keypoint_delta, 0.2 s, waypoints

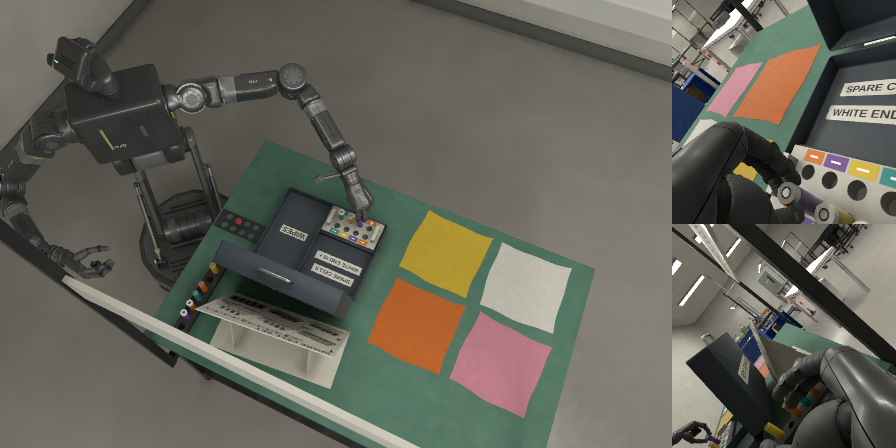R -741 1574 673, 92 0 39, 39 0 -92, 36, tips 15 21 124, 24 72 125, 6 72 125, -10 40 66, -21 39 60. L 59 1663 860, 11 99 -9, -43 13 89, 13, tips 15 -32 124, 25 -60 126, 6 -59 125, -10 -43 56, -22 -42 51. Base. Camera 2564, -1 90 45, 100 1 0

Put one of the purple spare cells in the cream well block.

R500500500502500496498500504t500500500i500500500m500500500r500500500l500500500 L499501501506499489496502510t503484495i497511496m500503499r500500500l500500500 B500500500
